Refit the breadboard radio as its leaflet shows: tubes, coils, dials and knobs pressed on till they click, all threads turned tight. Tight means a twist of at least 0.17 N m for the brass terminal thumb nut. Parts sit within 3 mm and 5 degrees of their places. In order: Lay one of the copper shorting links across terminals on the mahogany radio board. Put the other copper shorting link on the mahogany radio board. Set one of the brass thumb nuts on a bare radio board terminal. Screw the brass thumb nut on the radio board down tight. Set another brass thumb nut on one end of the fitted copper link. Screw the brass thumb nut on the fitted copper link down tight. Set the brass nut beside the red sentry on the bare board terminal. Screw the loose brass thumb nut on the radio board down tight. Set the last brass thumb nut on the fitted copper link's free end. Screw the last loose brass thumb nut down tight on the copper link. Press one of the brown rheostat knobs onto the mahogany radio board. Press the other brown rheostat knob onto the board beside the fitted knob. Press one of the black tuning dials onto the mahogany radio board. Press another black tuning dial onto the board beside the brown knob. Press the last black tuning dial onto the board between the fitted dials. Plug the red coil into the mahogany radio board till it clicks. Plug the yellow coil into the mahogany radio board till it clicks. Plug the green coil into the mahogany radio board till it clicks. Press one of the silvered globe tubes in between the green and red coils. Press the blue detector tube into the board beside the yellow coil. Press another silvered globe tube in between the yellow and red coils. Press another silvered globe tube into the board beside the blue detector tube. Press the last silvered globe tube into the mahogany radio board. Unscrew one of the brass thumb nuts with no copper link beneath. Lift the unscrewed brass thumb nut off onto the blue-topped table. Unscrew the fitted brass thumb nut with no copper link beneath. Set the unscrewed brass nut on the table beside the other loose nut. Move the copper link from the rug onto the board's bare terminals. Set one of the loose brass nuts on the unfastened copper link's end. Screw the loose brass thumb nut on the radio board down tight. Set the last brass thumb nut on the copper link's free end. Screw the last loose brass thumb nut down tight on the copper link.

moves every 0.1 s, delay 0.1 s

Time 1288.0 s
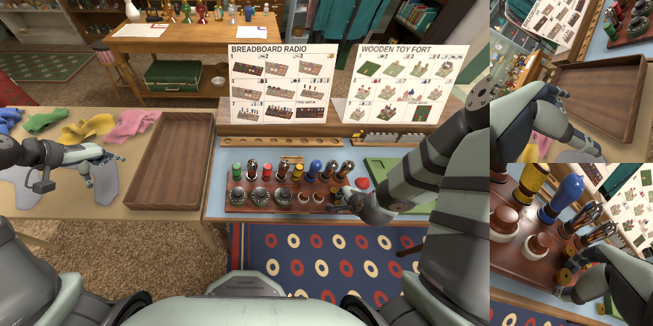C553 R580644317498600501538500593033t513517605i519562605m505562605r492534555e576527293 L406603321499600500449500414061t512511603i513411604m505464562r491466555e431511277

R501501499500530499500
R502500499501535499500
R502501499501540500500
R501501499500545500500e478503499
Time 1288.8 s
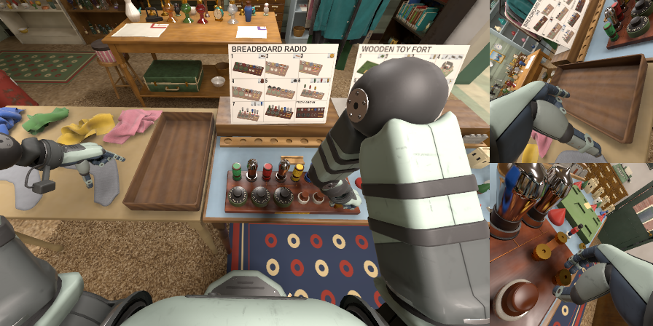C553 R580644317499600501600501499033t513517605i519562605m505562605r492534555e546531299 L406603321500600500449500414061t512511603i513411604m505464562r491466555e431511277

R501501498500519501500
hold
hold
Rt500501500
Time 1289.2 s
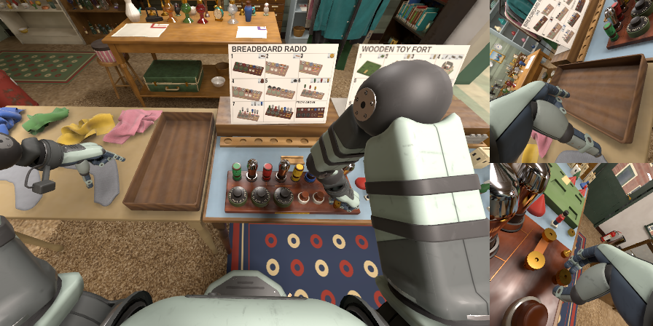C553 R580644317499600501596502473033t513517605i519562605m505562605r492534555e549532300 L406603321500600500449500414061t512511603i513411604m505464562r491466555e431511277

R501501499500499500500t500505500i500497500m500497500
R501501499500498500500t500508500i500493500m500493500
Rt500506500i500490500m500490500
Rt500505500i500495500m500495500
Rt500500499i501500500m500495500
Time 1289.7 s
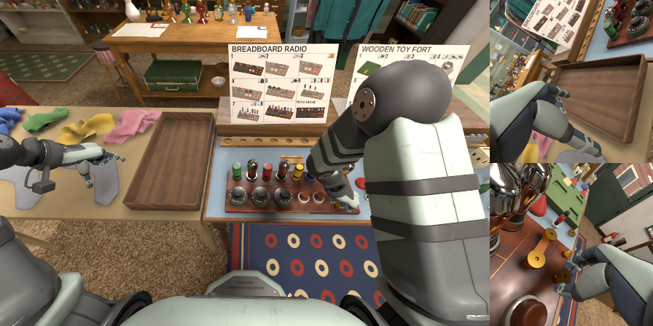C553 R580644317499600501597501475021t513522605i520556605m505555605r492534555e548532300 L406603321500600500449500414061t512511603i513411604m505464562r491466555e431511277

Rt500507498i500497499m500499499
Rt501514496i499493498m500496498r500500498
R501501500500496500500t501514496
R502501499500478500500i499493498m500495498r500500497
R502501499500458500500
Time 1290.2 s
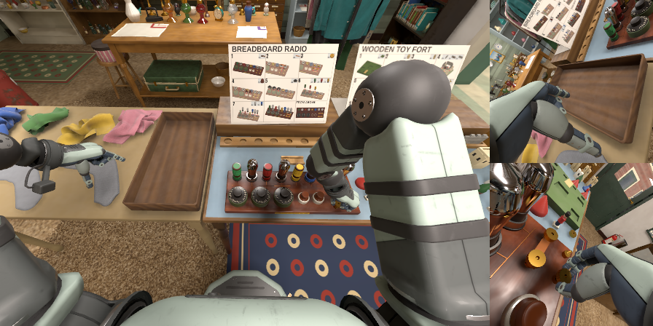C553 R580644317499600501598501480018t512524604i520555605m505553605r492534553e548532300 L406603321500600500449500414061t512511603i513411604m505464562r491466555e431511277

R502500500500448500500r500500498e494492494
R502500500500448500500t502514496i499492498r500500498
R502501500501453500500t502515496i499491498m500494498r500500498
R501500500501458500500t502517495i498490497r500500498
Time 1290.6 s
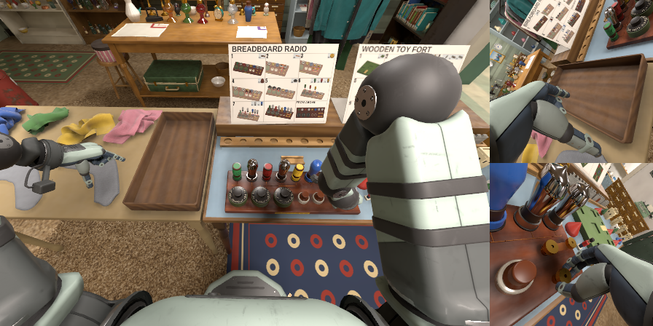C553 R580644317499600500586501550017t513524604i520555605m505553605r492534551e547530298 L406603321500600500449500414061t512511603i513411604m505464562r491466555e431511277

R501501500500462500500r500500498
R501501500500466500500t501512496i499492497m500496498r500501498
R501501500500470500500t501512497
R501501500500470500500e558496480
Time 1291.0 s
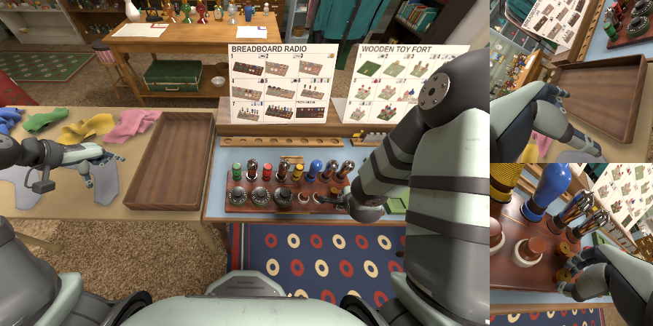C553 R580644317499600501545500589017t513524604i520555605m505553605r492534548e571527294 L406603321500600500449500414061t512511603i513411604m505464562r491466555e431511277

R500501500500469500500r500501499e547499481
R500501500500468500500e533502486
R500500500501467500500e519505493
R500500500501464500500
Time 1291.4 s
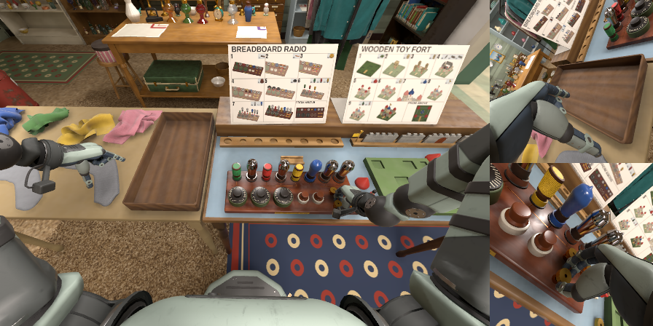C553 R580644318499600501508499600017t512524604i520555605m505553605r492535547e586528289 L406603321500600500449500414061t512511603i513411604m505464562r491466555e431511277

R500500500500457500500e520506491
R499500500500450500500
R499501500500447500500t503513496i498492498r500501500
R499501500500446500500t503515495i498491498m500495498e494511512
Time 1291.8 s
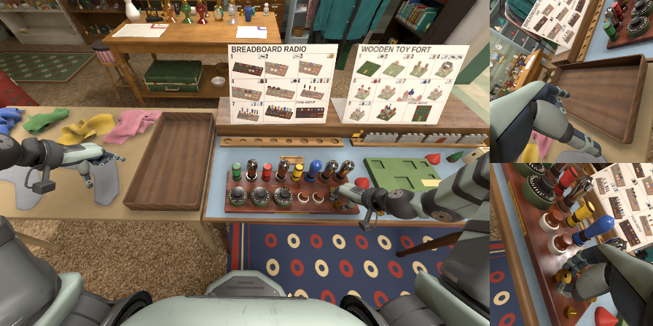C553 R580644318500600501447499584017t512524604i520555605m505553604r492535547e594531286 L406603321499600500449500414061t512511603i513411604m505464562r491466555e431511277

R500500499500446500500t503517495m500494498
R500500499500446500500t503519494i499490497
R500501499499446500500t502518494i499489497
R500501498499447500500
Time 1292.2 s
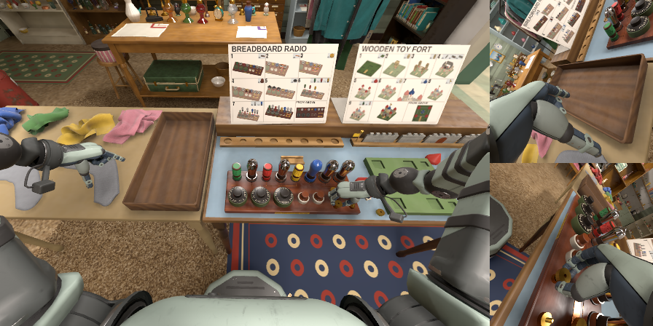C553 R580643318499600502402499521017t514524604i520555605m505552605r492536547e592536291 L406603321500600500449500414061t512511603i513411604m505464562r491466555e431511277

R500501498499447500500t501515495i498490497m500495498
R500501497500448500500t502516495
R500501497500447499500t502512496i498491497m500496498
R501501497500447499500t502512497
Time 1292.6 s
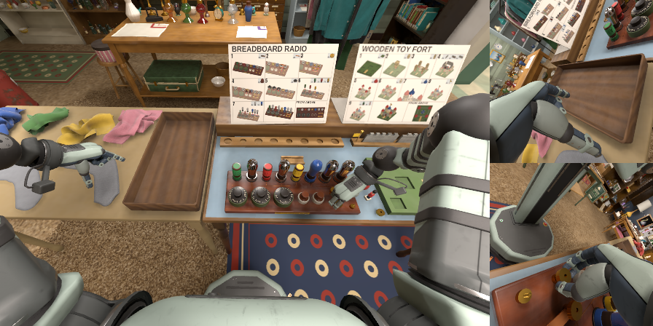C553 R580644318499600502416500447017t513524604i520555605m505552605r492536547e582543300 L406603321499600500449500414061t512511603i513411604m505464562r491466555e431511277

R501501498499447499500i499492498
R501501498499453500500t502514496
R501501499500473500500
R502501499t501513496m500497499
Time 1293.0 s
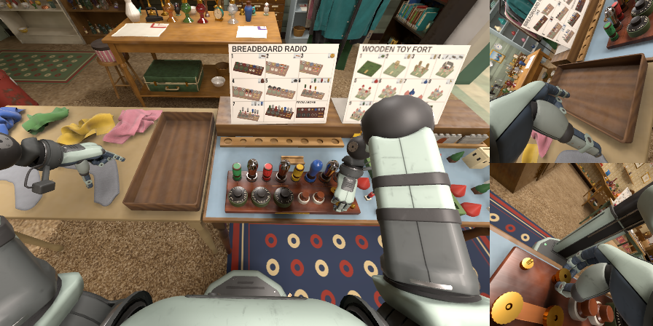C553 R580644317499600501470501404017t513523604i519555605m505552604r492536547e562548307 L406603321500600500449500414061t512511603i513411604m505464562r491466555e431511277

R502501498500499500500
Rt501514496i499491497m500496499
R501501499500501500500t501510497i499494498m500497499
R502501499500502500500t501503500i500499500m500499500
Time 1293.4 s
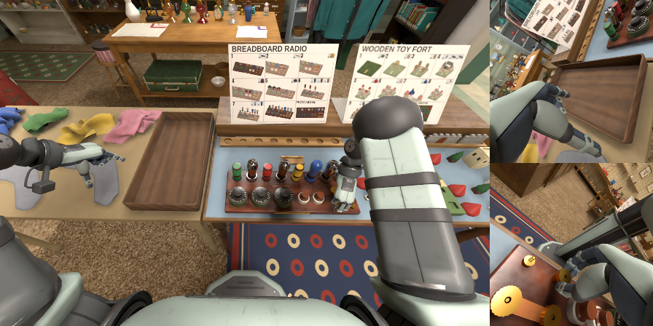C553 R580644317499600501473501404017t512523604i519554605m505552605r492536547e558549307 L406603321500600500449500414061t512511603i513411604m505464562r491466555e431511277

R502501499500504500500t501500500i500501500m500501500
R502501499500508500500t501500500i500501500
R502501500501516500500t501500500i500501500m500501500
R502501500501532500500t501499500i500502500m500501500
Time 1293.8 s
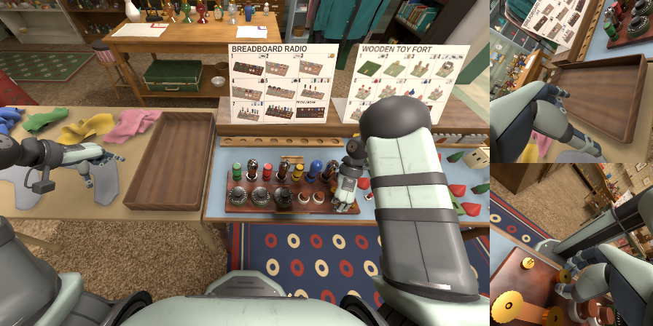C553 R580644317499600501465500406021t512521605i519556605m505554605r492536547e561549307 L406603321500600500449500414061t512511603i513411604m505464562r491466555e431511277

R501501500500546501500t501497500i500504500m500504500
R501501500500552501500t500494500i500506500m500508500r500499503
R501501500500552501500t500496500r500499504
R501500499500552500500m501504500r500499504
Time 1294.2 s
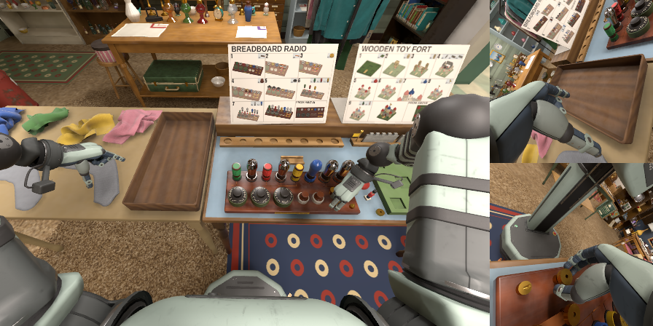C553 R580644318499600501415500447030t513518605i520561606m505560605r492536549e578545302 L406603321499600500449500414061t512511603i513411604m505464562r491466555e431511277

R501500499501552500500r500499504
R502500499501552500500r500499504
R502501499500551501500
R502501499500552501500r500499502
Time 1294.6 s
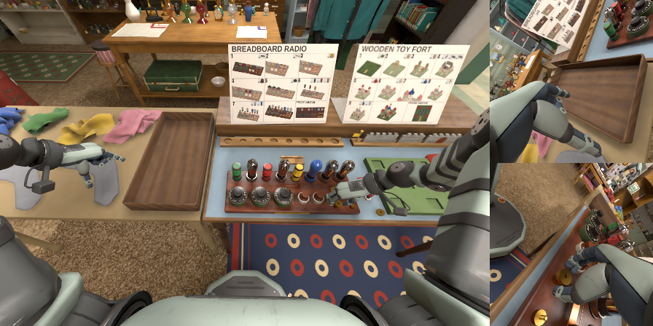C553 R580643318499600501402499520033t513516605i520563606m506562605r492534554e590538294 L406603321500600500449500414061t512511603i513411604m505464562r491466555e431511277

R501501499501552500500
R501501499501552500500r500500501
R502501499500552500500
R502501499500551500500
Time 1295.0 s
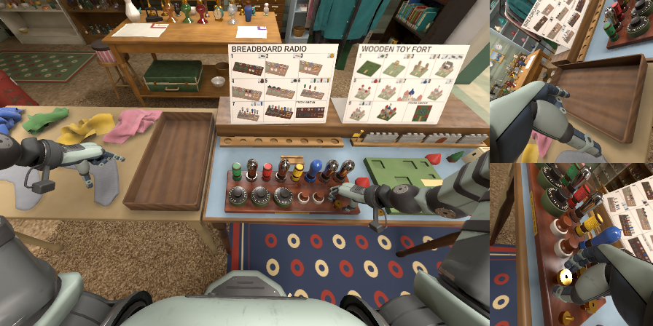C553 R580643318499600501444498583033t513516605i520563606m506562605r492534555e595532287 L406603321500600500449500414061t512511603i513411604m505464562r491466555e431511277

R502500499500550500500
R501501499501541500500e468491514
R501501499500534500500e470492511
R501502499500531500500e468492510
